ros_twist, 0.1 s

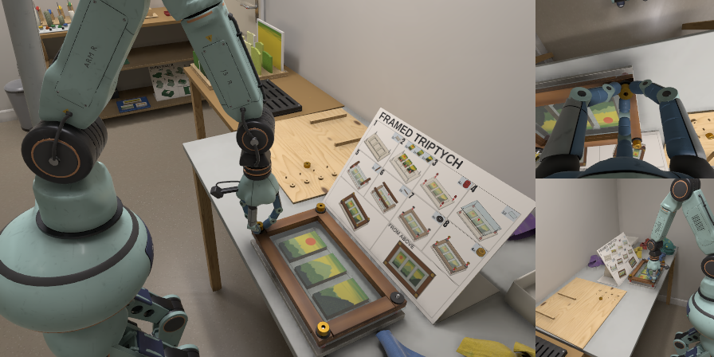R 311 -120 876, 0 0 -100, 65 76 0, 15, tips 0 -15 146, 14 8 146, -14 8 146. Base. Camera 63 -712 1478, 34 73 -59, 91 -42 -1

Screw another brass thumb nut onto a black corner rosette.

twist: {linear: {x: 0.001, y: 0.010, z: 0.003}, angular: {x: -0.01, y: -0.01, z: -2.06}}
gripper: {position: 0.000}
thumb: {thumb_x: 0.000, thumb_y: 0.000, thumb_z: 0.000}
index: {index_x: 0.000, index_y: 0.000, index_z: 0.000}
middle: {middle_x: 0.000, middle_y: 0.000, middle_z: 0.000}
cmd_vel: {linear: {x: 0.000, y: 0.000}, angular: {z: 0.00}}
